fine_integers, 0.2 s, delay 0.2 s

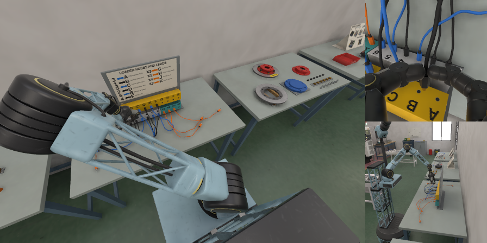R 697 236 174, 23 -32 -92, -7 94 -34, 2, tips 0 -14 159, 30 117 163, 0 12 160, -30 117 163. Base. Camera 9 173 915, 57 -26 -78, -41 -91 0
69745,23623,17425,-1546,28761,-5011,190,0,-1363,15856,3034,11710,16284,0,1157,16040,-3034,11679,16342,0,0,0

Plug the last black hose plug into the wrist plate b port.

72899,22437,15393,-1093,29065,-5283,0,0,-863,15556,3034,11675,16319,0,407,15640,-3034,11623,16386,-2,0,2
